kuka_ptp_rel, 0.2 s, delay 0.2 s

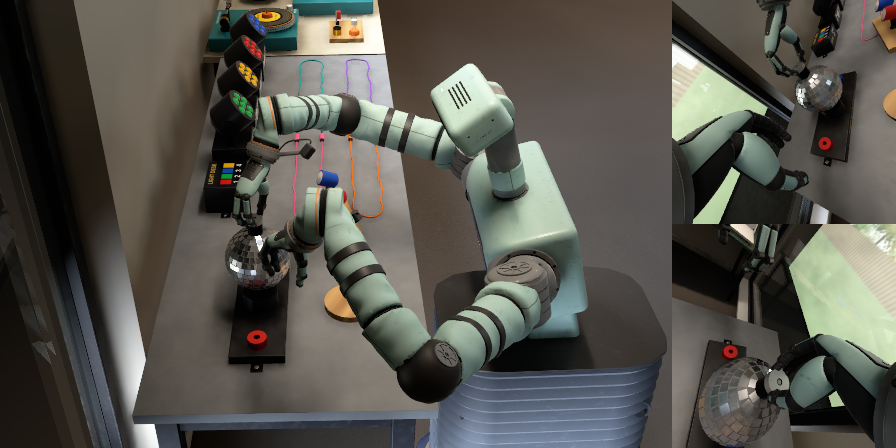R joints 107 46 -52 85 117 -94 43, 578 -11 237, -2 -1 -100, 63 77 -2, 21, tips 8 21 104, 21 52 105, 5 57 105. L joints 95 79 -41 111 127 -96 50, 510 188 254, 0 0 -100, -78 62 -1, 44, tips 13 -11 104, 20 -67 106, 5 -68 105. Torso joints 141. Base. Camera 429 1315 1149, 0 -82 -57, -100 2 -1

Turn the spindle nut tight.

R: PTP_REL {A1 4.18, A2 -0.23, A3 -5.29, A4 1.28, A5 -1.69, A6 -3.11, A7 15.58}
R: GRIP(5.2)
R: SET_thumb({thumb_x 1.6, thumb_y 0.7, thumb_z -0.6})
R: SET_index({index_x -0.6, index_y 1.1, index_z 0.7})
L: PTP_REL {A1 -0.01, A2 0.08, A3 0.04, A4 0.08, A5 0.04, A6 0.02, A7 0.02}
